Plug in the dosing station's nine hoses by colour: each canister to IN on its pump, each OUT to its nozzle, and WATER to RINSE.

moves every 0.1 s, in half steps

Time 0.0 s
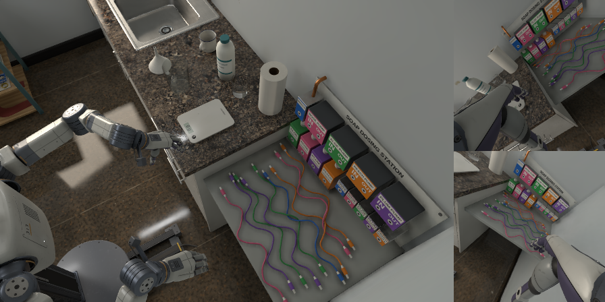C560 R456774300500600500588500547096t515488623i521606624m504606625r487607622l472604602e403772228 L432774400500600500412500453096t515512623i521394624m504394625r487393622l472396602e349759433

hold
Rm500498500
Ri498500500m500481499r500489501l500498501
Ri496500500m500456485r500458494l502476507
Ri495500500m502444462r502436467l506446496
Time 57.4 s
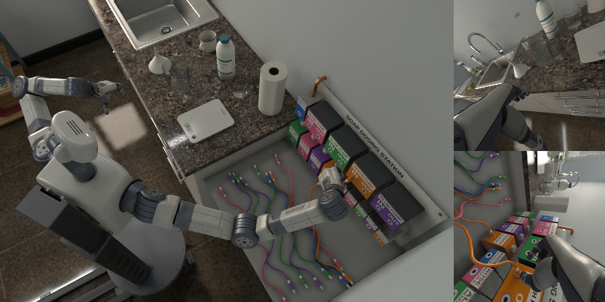C560 R589779374570564532451510587016t515525624i515569625m507543575r490540567l479540559e505790333 L368783473500600500454500411096t515512623i521394624m504394625r487393622l472396602e282764477

R500500500e493490502 L500466500e499464499
Re494492500 L500472500e500470500
R500500500e496494502 L500480500e500480500
L500488500e500488500
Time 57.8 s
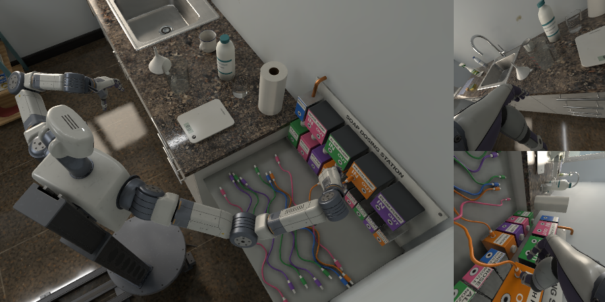C560 R589779374570564532451510587016t515525624i515569625m507543575r490540567l479540559e503788333 L368777473500600500454500411096t515512623i521394624m504394625r487393622l472396602e282758476

hold
hold
hold
R509498487502510507500
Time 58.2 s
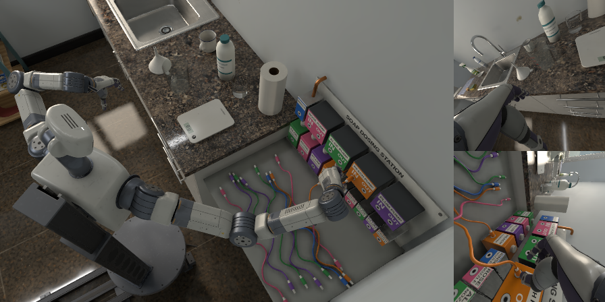C560 R589779374570564532451510587016t515525624i515569625m507543575r490540567l479540559e503788334 L368777473500600500454500411096t515512623i521394624m504394625r487393622l472396602e282758476

R521498470502522513500
R534504453502536518500
R542514441501546523500
R546528434500552524500
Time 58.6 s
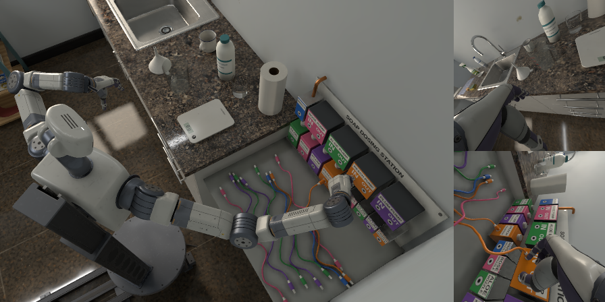C560 R596782363566574514475503597016t515525624i515569625m507543575r490540567l479540559e504784331 L368777473500600500454500411096t515512623i521394624m504394625r487393622l472396602e282758476

R547538432498556523500
R542552435497556519500
R537562434495556517500
R530572433494558513500
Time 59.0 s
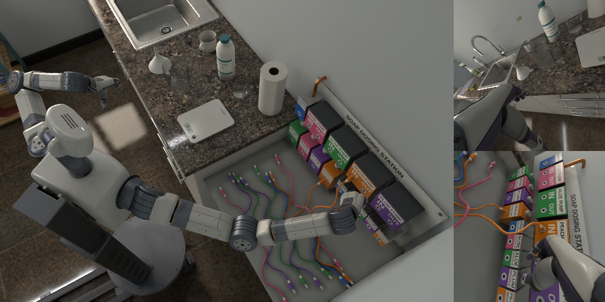C560 R604793349556582489514504599016t515525624i515569625m507543575r490540567l479540559e503783329 L368777473500600500454500411096t515512623i521394624m504394625r487393622l472396602e282758476

R523576432493558510500
R513584431492558506500
R503588430492560503500
R488590430491560498500
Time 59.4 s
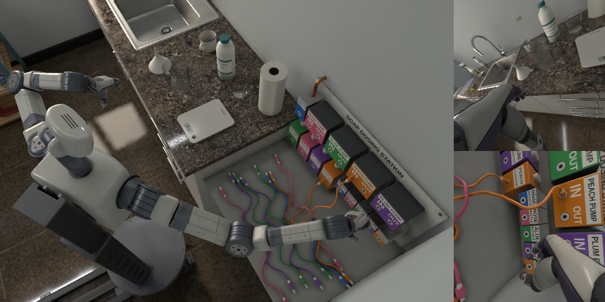C560 R605810334542583464552509585016t515525624i515569625m507543575r490540567l479540559e500793327 L368777473500600500454500411096t515512623i521394624m504394625r487393622l472396602e282758476

R472590429492560491500
R451582429495554482500
R435576431497548476500
R443570449497532479500
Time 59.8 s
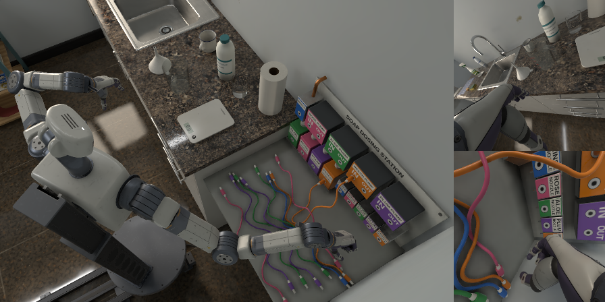C560 R595826319537578449579503561016t515525624i515569625m507543575r490540567l479540559e487814324 L368777473500600500454500411096t515512623i521394624m504394625r487393622l472396602e282758476

R466566472498516487500
R487544491
hold
hold
